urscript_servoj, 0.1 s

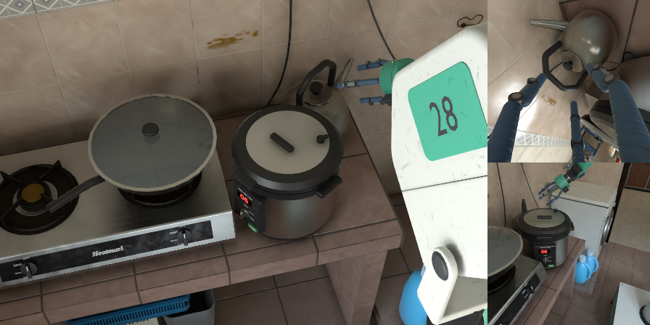R joints 16 46 -4 99 -90 -37 -38, 960 -81 277, 64 44 -62, -51 -36 -78, 89. Torso joints 146. Camera -315 494 1635, 62 -12 -78, -23 -97 -3
servoj([0.2791, 0.8069, -0.0718, 1.7345, -1.5728, -0.6485, -0.6557])
rq_move(78)
set_torso([0.146])

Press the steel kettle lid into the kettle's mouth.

servoj([0.2891, 0.7984, -0.0680, 1.7453, -1.5705, -0.6600, -0.6651])
